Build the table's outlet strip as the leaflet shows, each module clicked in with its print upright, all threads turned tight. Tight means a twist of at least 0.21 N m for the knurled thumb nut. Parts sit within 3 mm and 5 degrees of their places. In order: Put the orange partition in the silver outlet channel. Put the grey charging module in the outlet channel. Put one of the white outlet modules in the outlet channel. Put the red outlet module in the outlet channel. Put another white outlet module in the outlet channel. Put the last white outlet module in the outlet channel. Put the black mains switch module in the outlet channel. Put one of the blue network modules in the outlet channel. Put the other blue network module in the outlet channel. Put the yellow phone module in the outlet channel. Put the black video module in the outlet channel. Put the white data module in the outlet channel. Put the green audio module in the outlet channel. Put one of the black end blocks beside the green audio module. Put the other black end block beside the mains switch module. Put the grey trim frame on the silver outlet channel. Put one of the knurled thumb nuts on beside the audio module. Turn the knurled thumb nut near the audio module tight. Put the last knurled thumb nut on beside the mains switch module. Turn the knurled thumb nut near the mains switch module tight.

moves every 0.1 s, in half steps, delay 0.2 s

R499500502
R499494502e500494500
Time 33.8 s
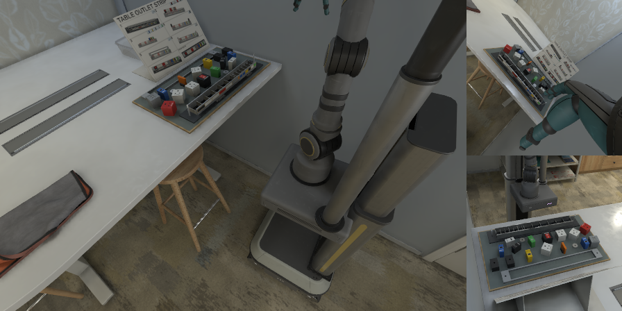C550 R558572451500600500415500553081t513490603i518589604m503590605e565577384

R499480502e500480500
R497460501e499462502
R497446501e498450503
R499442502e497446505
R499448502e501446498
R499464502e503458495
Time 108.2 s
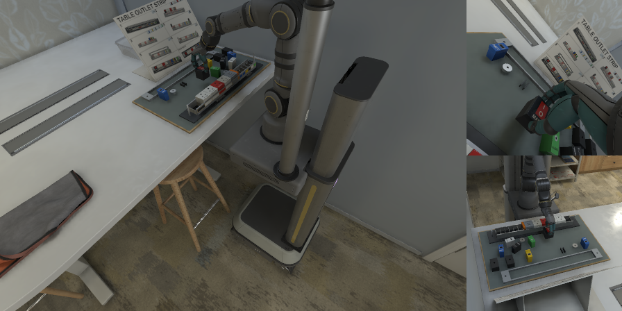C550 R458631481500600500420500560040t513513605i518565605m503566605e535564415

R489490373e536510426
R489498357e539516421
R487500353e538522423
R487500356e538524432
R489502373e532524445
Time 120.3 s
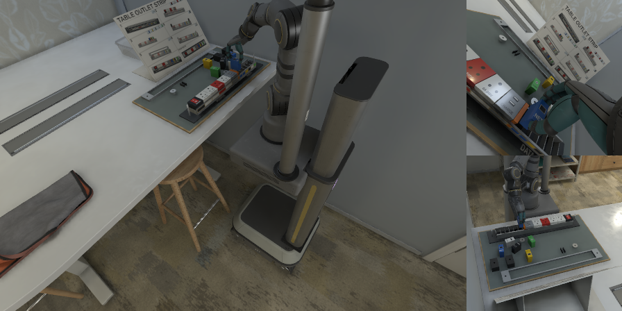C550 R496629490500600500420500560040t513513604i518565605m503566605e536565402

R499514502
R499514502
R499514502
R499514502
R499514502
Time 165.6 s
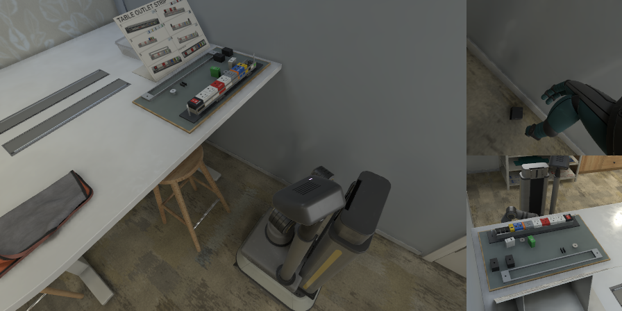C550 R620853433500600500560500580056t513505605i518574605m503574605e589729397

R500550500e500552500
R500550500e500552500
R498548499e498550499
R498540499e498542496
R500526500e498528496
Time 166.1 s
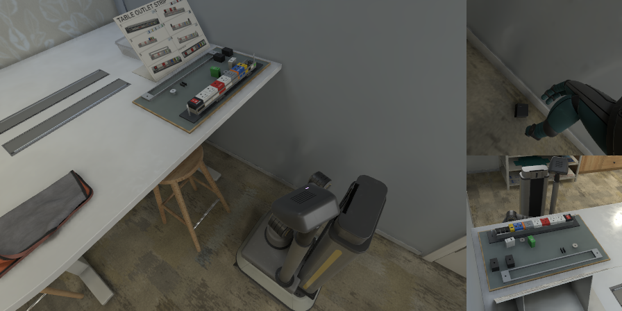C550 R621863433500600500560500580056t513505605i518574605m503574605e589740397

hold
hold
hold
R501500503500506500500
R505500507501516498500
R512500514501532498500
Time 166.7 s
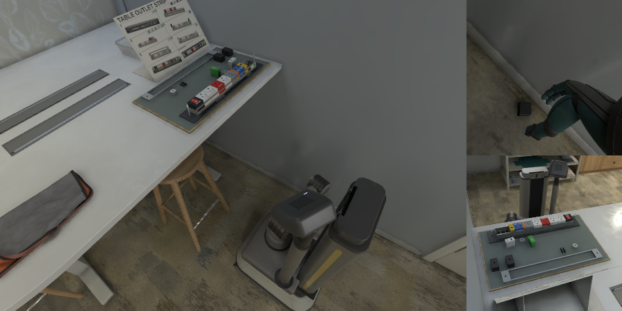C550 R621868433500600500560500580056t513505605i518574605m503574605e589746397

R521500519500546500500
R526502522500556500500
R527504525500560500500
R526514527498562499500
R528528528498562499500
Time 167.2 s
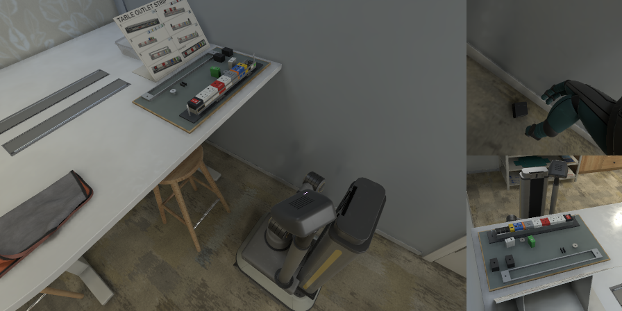C550 R624868436500600500576500565056t513505605i518574605m503574605e584747403

R529550526498564499500
R530568524499564497500
R527578525499558497500
R521580528502548497500
R513578526502532497500
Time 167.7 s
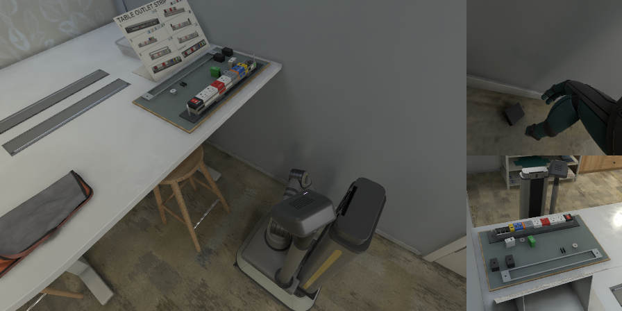C550 R630875441499600499597501524056t513505605i518574605m503574605e568760418

R506574517502518497500
R500562507
R499546502
R500526500
hold
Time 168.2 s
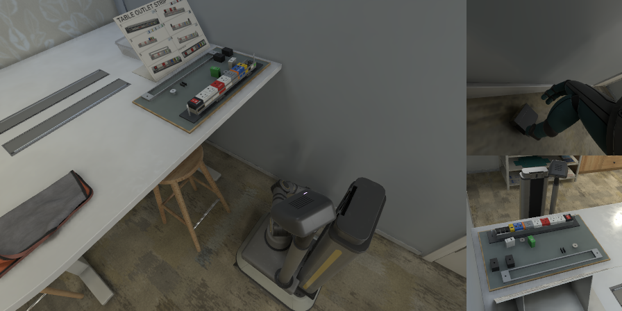C550 R633891445500600500600500501056t513505605i518574605m503574605e551793420

R501502498
hold
hold
hold
hold
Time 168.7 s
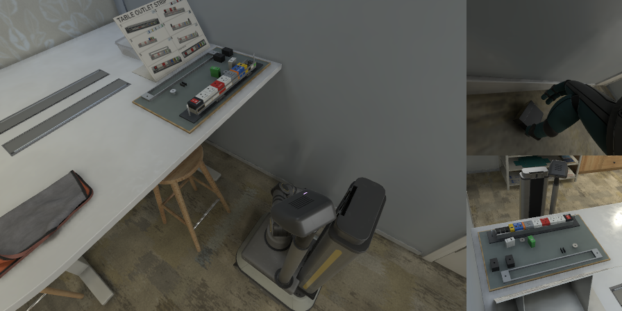C550 R632894445500600500600500501056t513505605i518574605m503574605e551796419

hold
hold
R501500498
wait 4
R500504500
R500508500
R500512500
R499514502
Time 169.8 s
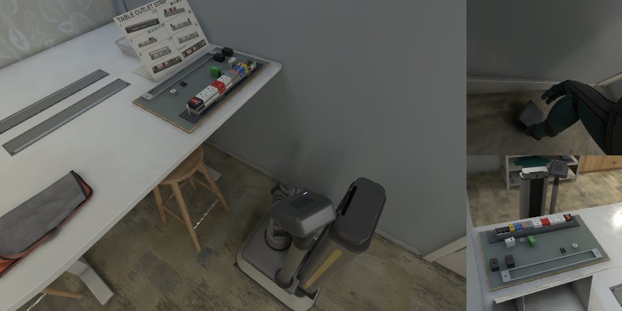C550 R633895445500600500600500501056t513505605i518574605m503574605e551796419

R498514499
R498514499
R498514499
R500514500
R500514500
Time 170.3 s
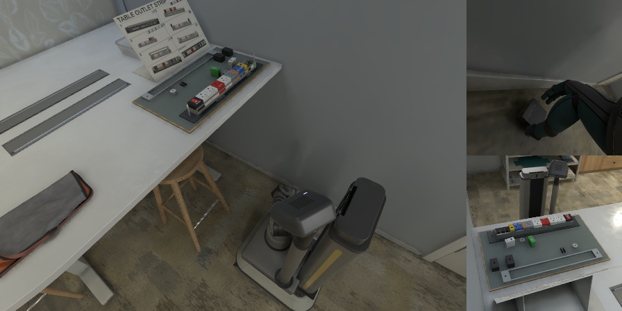C550 R632898445500600501600500501056t513505605i518574605m503574605e552799418

R500514500
R500514500
R499512502
R500508500
hold
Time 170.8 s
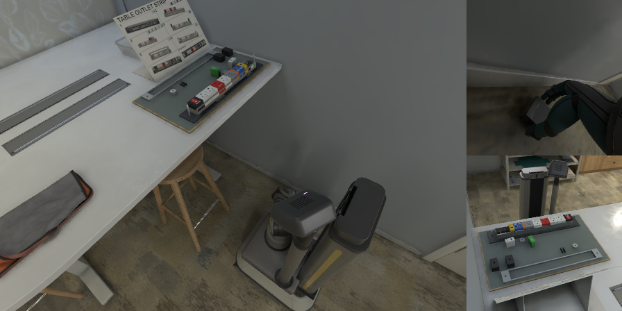C550 R632901445500600500600500501056t513505605i518574605m503574605e552802416

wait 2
Rt500503500i500497500m500497500
Rt500505500i500496500m500495500
Ri500496500m500495500
Rt500504500i500496500m500495500
Rt500504500i500495500m500495500
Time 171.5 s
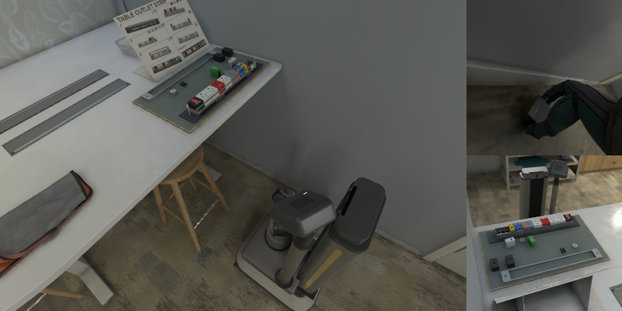C550 R632902444500600501600500501050t513508605i518571605m503571605e553804415

Rt500504500i500495500m500495500
Rt500504500i500495500m500495500
Rt500499500i500495500m500499500
Rt500501500i500499500m500499500
Rt500513499i500493499m500496499
Rt501524495i499487497m500492498
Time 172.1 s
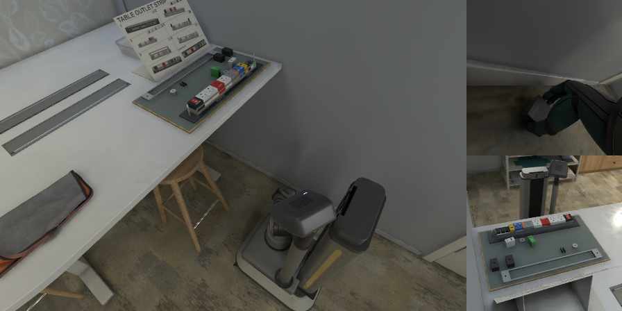C550 R632902444500600501600500501042t513510605i518564606m503565606e553804415

Rt502529493i499483496m500490497
R500496500t502527493
R500484500499502502500t502528492i500481495m501488496
R500466500m501488497e501460522
R500440500499498502500e497432533
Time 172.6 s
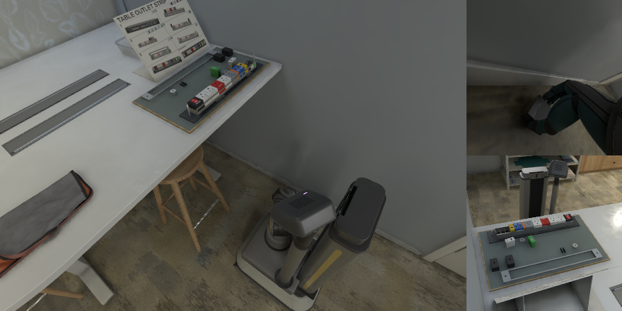C550 R632902444500600500600500501038t513514605i517564605m503564605e553804415

R499422497500494500500e500404539
R492412490500482500500e527366537
R485412482497470501500e569328517
R477412475497454501500
R472410477497444501500e632316445
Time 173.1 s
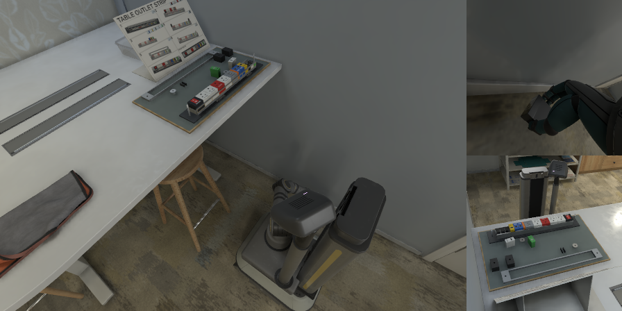C550 R632888444500600501600500506038t513513605i519563605m504564605e553789421

R472406481500436500500e617344423
R471414483502434501500e585380418
R472440477502434501500
R471466474501436503500
R471486474501438503500
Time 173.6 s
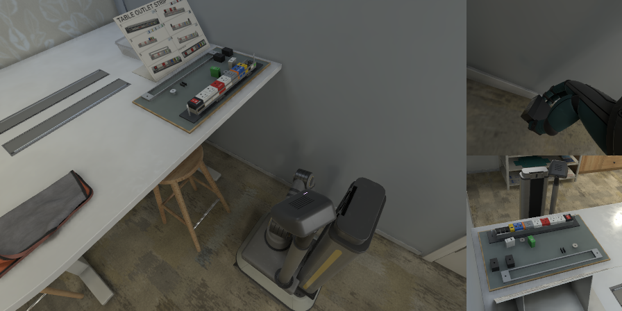C550 R627870439500600499589500545038t513513605i519563605m504564605e575753413

R473494475501442503500
R480500479502454501500
R487500483502468501500t503528492
R493502489501482503500
hold
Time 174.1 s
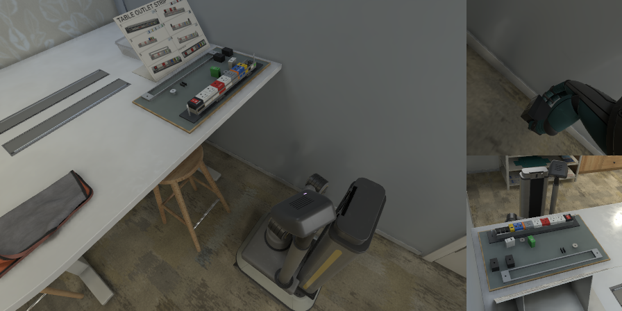C550 R621867434501600500564500577038t513513605i519563605m504564605e588745398

R499500497499498502500
R500500500
hold
hold
R500500500
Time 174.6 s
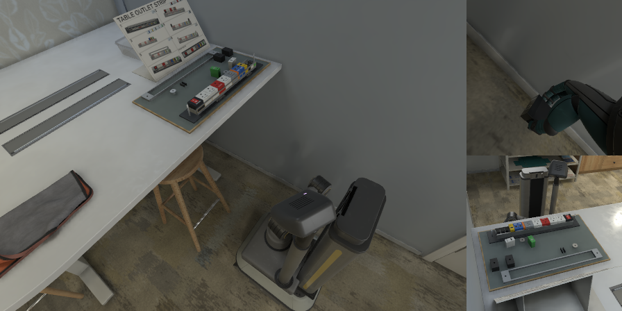C550 R621867433500600500560500580038t513513604i519563605m504564605e590745395

R500498500
R500492500e500494500
R500484500e500486500
R500476500e499478502
R500468500e501470503
R500460500e502462501
R500452500e502454501
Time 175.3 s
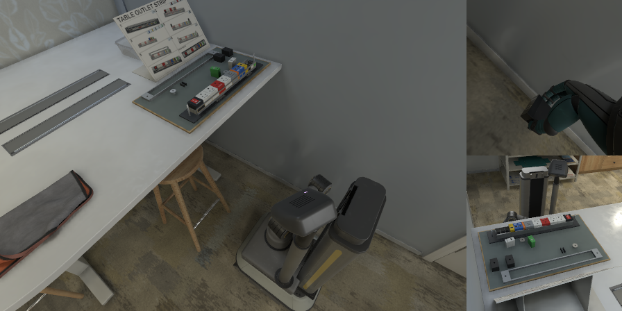C550 R621865433499600500560500580038t513513604i519563605m504564605e590744395

R500446500e500446500
R500438500e498440499
R499430502e496432495
R497434501e498438496
R497442501e498442499
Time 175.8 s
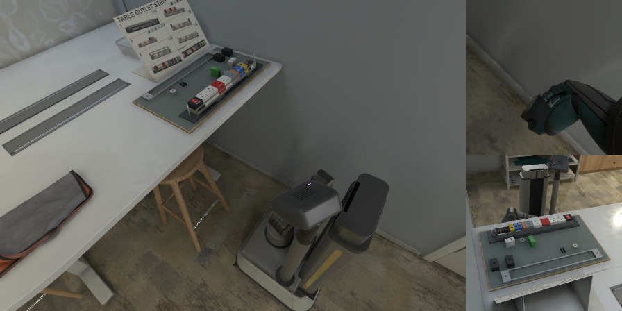C550 R621854433499600500560500580038t513513604i519563605m504564605e590734395

R500444500e500446500
R500444500e500446500
R500446500e500448500
R500446500e500448500
R500448500e500450500
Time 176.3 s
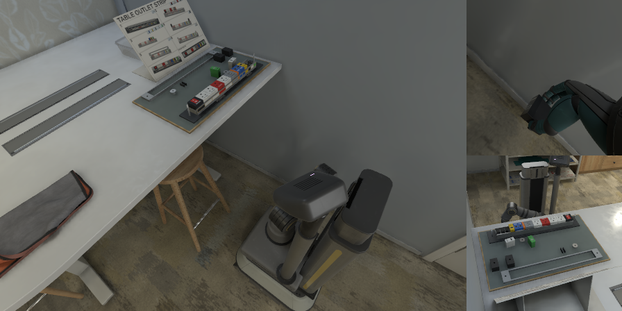C550 R621842433499600500560500580038t513513604i519563605m504564605e590721395

R500448500e500450500
R500450500e500450500
R500450500e500450500
R500450500e500450500
R500448500e500450500
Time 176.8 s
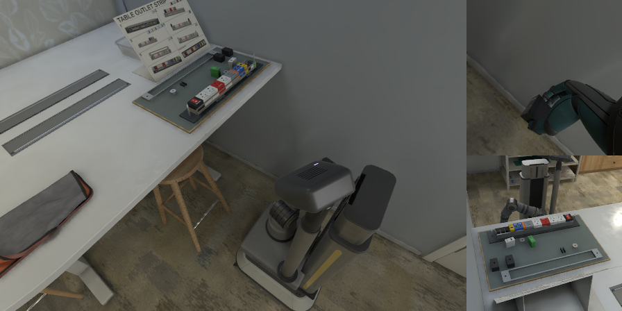C550 R621831433499600500560500580038t513513604i519563605m504564605e590710395

R499448502e500448500
R499448502e500448500
R497448501e500448500
R498448499e500448500
R498446499e500448500
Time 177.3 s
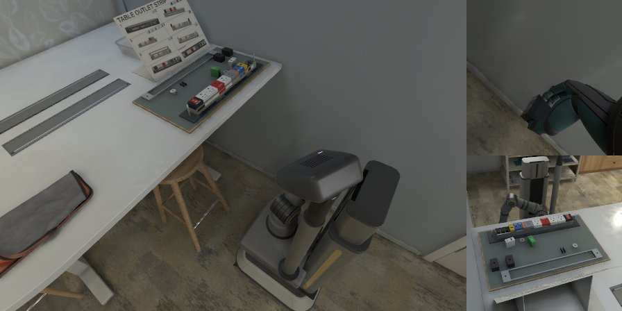C550 R621821433499600500560500580038t513513604i519563605m504564605e590700395

R500446500t504528492e500448500
R500448500e500448500
R500448500e500450500
R499448502e500450500
R499448502e500450500
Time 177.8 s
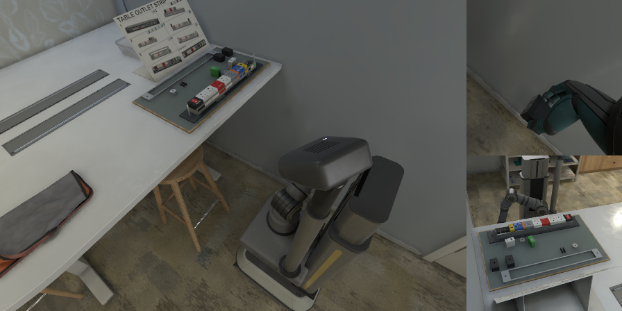C550 R621810433499600500560500580038t515513605i519563605m504563605e590689395

R499450502t501528492e500450500
R500450500e502452501
R498448499e502448501
R498442499e500444500
R498442499t500528492e500442500
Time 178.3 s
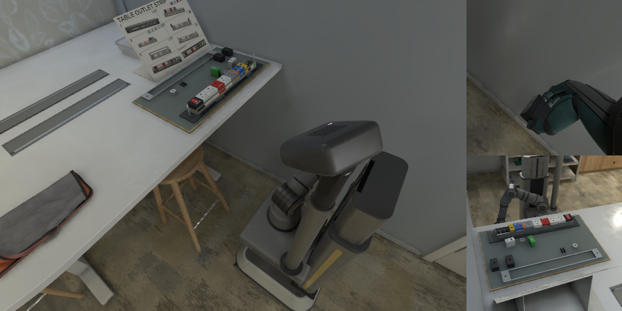C550 R621799433499600500560500580038t516513605i519563605m504563605e590679395

R499444502e500444500
R499444502e500444500
R499444502e500446500
R500444500e500444500
R500444500e500444500
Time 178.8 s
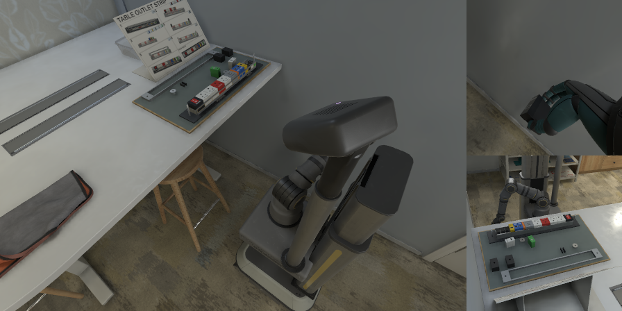C550 R621788433499600500560500580038t514513604i519563605m504563605e590667395

R500442500e500444500
R497444501e500444500
R497446501e500446500
R497450501e502450501
R500456500e502456504
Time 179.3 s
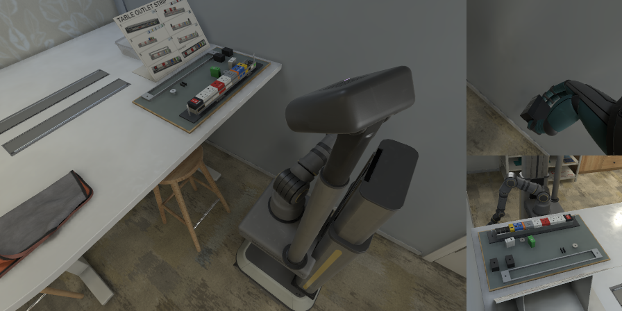C550 R621776433499600500560500580038t514513604i519563605m504563605e590655395

R500464500e502464504
R500474500e503474502
R497482501
Rt500528492
hold
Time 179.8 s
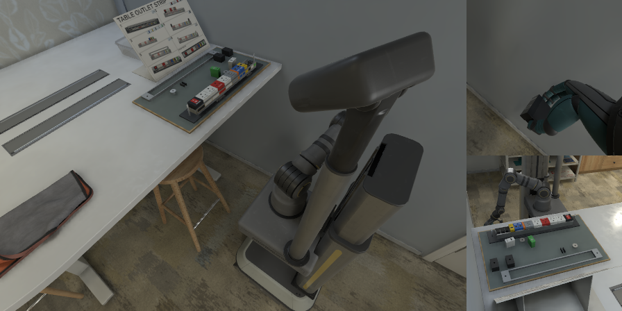C550 R621769433499600500560500580038t514513604i519563605m504563605e590647396

hold
hold
R500494500
R500486500e500486500
R500472500e500472500
R499456502e500458500
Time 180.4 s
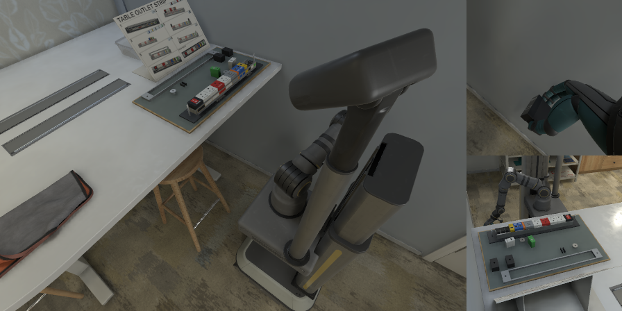C550 R621768433499600500560500580038t513513604i519563605m504563606e590646395

R499444502e498446499
R499434502e498436496
R498436499e498438499
R498438499e498438499
R498442499e500442500
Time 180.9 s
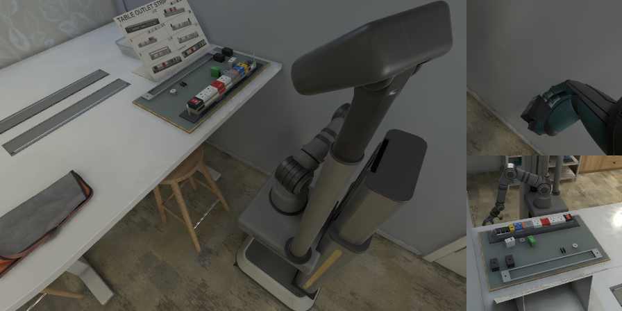C550 R621759433499600500560500580038t513513604i519563605m504563606e590637395

R499442502e500444500
R499442502e500444500
R499444502e500444500
R499442502e498442499
R497446501e500446500
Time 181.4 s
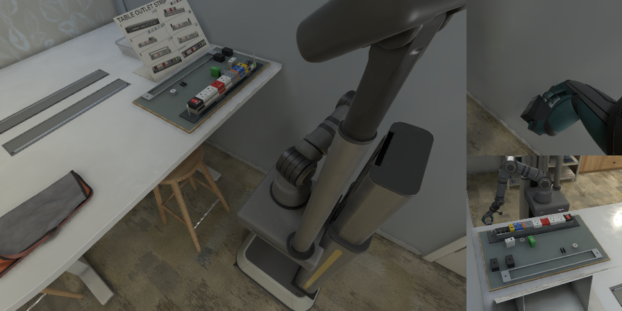C550 R621746433499600500560500580038t513513604i519563605m504563606e590625395

R497444501e500446500
R498444499e500444500
R500444500t503529493e500444500
R500444500e500446500
R499450502e502452501
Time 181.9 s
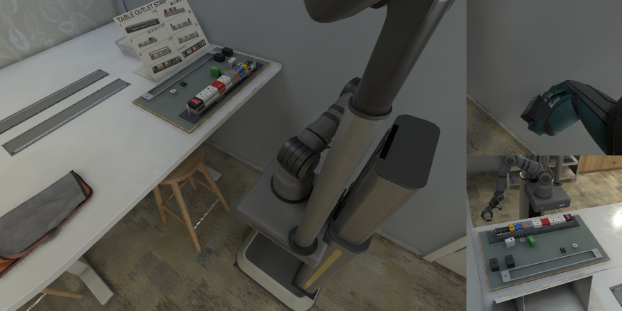C550 R621735433499600500560500580038t513513604i519563605m504563606e590613395

R497460501e504460505
Re502474504
hold
hold
R499496502
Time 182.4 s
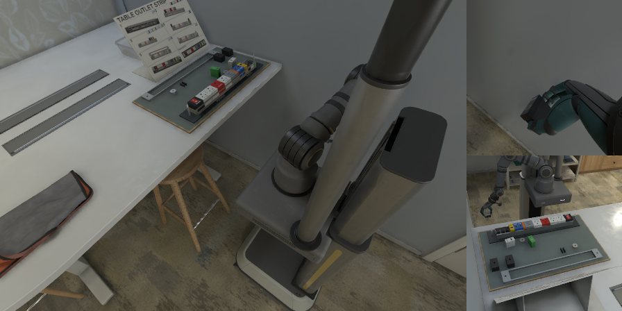C550 R621726433499600500560500580038t514513605i519563605m504563606e590604395

hold
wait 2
R496490502
R490480506499498497500
R481460512499496497500
R473442519501494498500
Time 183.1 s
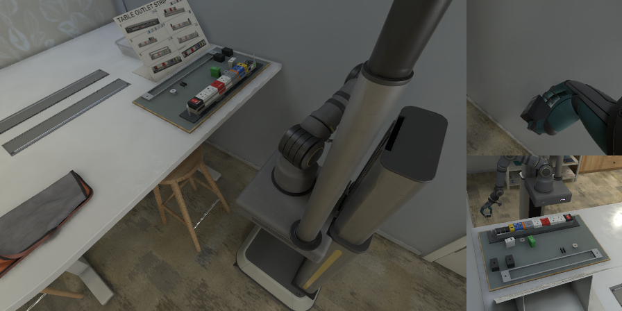C550 R621725433499600500560500580038t514513605i519563605m504563606e590603395

R465418528500492500500
R456400535500490500500
R450386538500490500500
R443382538500488500500
R440380539500488500500
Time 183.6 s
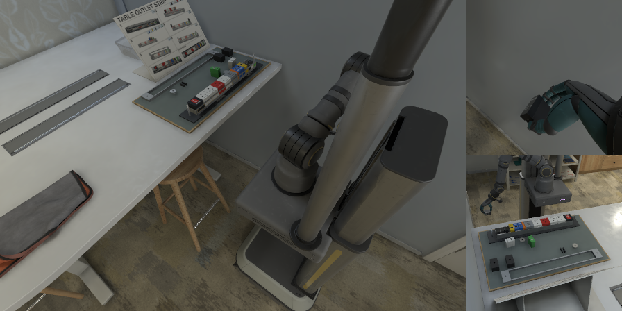C550 R616713437501600500556500583038t514513605i519563605m504563606e583593394

R437382540499486502500
R436382539499486502500
R433384535497484501500
R429386535498482499500
R426388535500480500500
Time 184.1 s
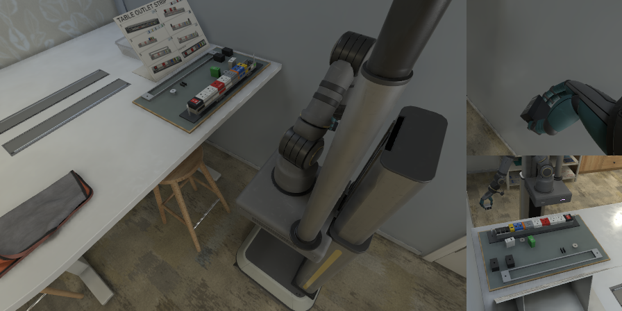C550 R603688445500600500549499587038t514513605i519563605m504563606e569576386

R422390533500480500500
R418392533500478500500
R410396531500476500500
R407400529499474502500e424480464
R407412524499474502500e392486486
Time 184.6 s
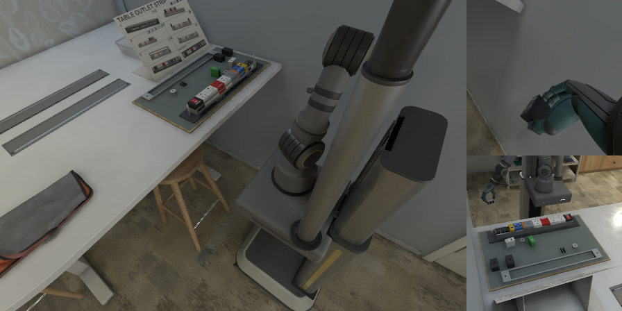C550 R588665452501600500537499593038t514513605i519563605m504563606e558567371

R408422523499474502500e381492497
R403426522501472503500e387500494
R396422523501470503500
R388422520501468503500
R380424518502468501500
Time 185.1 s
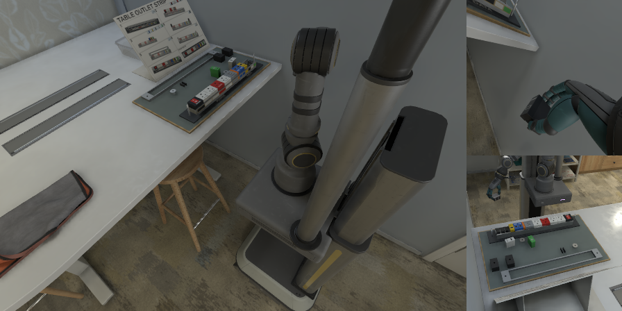C550 R569647456501600499519500598038t514513605i519563605m504563606e538564367

R375434515502468501500
R373442511500466500500e455512474
R370450507499466502500e465510477
R368458504499466502500e472508481
R365466502499466502500e481506482
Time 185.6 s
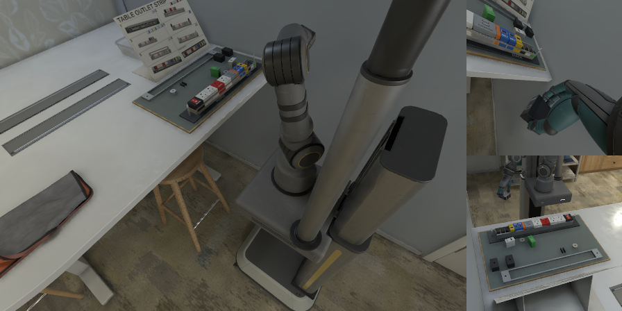C550 R545632460501600500496500600038t514513605i519563605m504563606e524566362

R362474498499466502500e486504485
R362482493499468502500e488506488
R361488488499468502500e490504489
R362494482500468500500e490504489
R363498477500468500500e489504491
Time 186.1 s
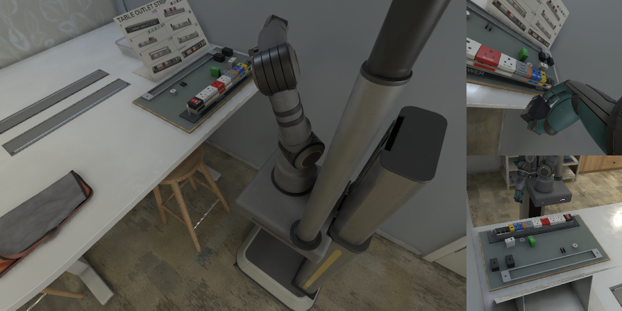C550 R517625459501600500472500596038t514513605i519563605m504563606e519568358

R366504472500468500500e488506493
R367506466499470502500e486506492
R371508459501470503500e485508489
R373510451501472503500
R375512448499472502500
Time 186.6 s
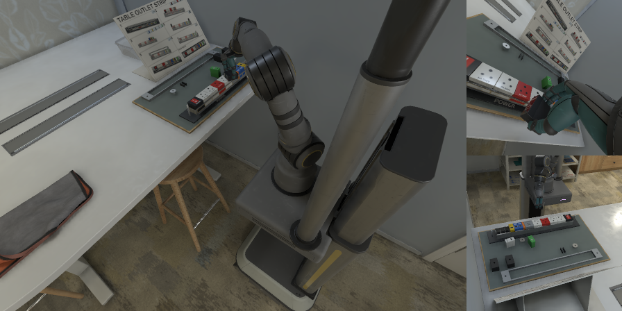C550 R488625454501600500451501587038t514513605i519563605m504563606e516569356

R379514445500474500500
R391514448500476500500
R407512453500478500500
R429508463499484502500
R451506473499488502500
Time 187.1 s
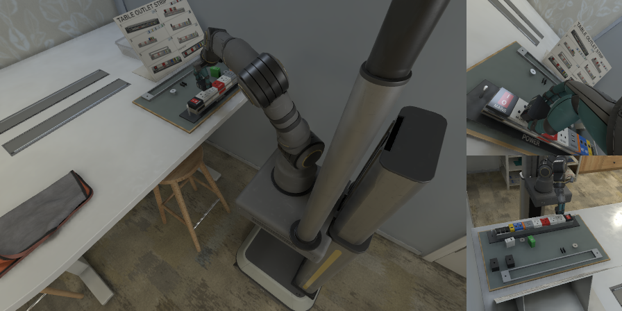C550 R462627443501600500435501576038t514513605i519563605m504563606e512572354

R470504485
hold
hold
hold
hold
